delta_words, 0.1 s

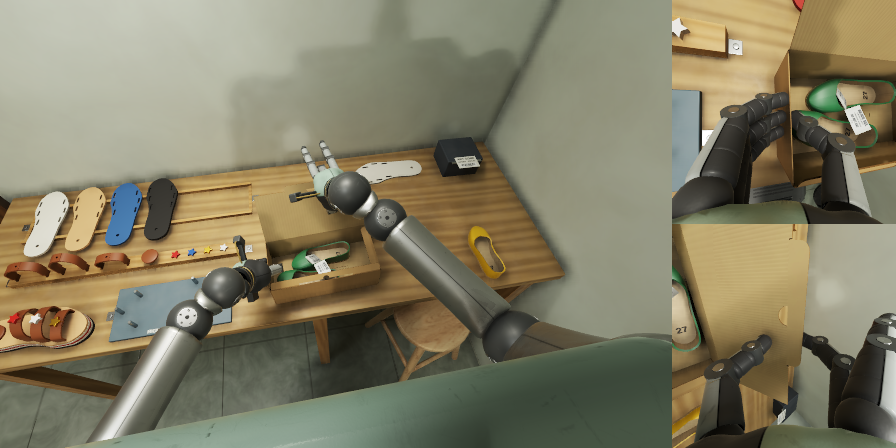R -32 607 516, -24 71 66, -23 -70 67, 28, tips 0 -24 145, 23 99 132, 0 22 147, -23 102 130. L -179 754 366, 13 82 56, 97 -22 10, 0, tips 0 14 144, 23 -3 145, 0 -4 145, -23 -5 146. Base. Head -10 56. Camera 1630, 0 83 56, 100 0 0

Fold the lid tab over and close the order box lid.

R right 1 down 1 near 4 tipaway 8 ccw 1 tipleft 3 open 1t500500500i500504496m500500500r500501499 L down 3 near 1 tipaway 0t500489495i500506497m500507497r500505498
